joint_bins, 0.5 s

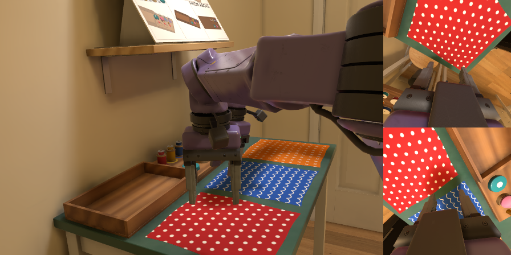R joints 90 21 90 104 -66 -104 60, 453 17 76, 15 6 -99, 82 -57 9, 57. L joints 126 67 59 125 -46 -102 9, 409 252 113, 0 0 -100, -97 -23 0, 65. Torso joints 645. Base. Camera 252 758 373, 34 -91 -24, -94 -34 -5

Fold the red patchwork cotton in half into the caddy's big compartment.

123 109 131 118 148 111 92 154 108 124 132 122 110 140 75 165 131 128 128 128
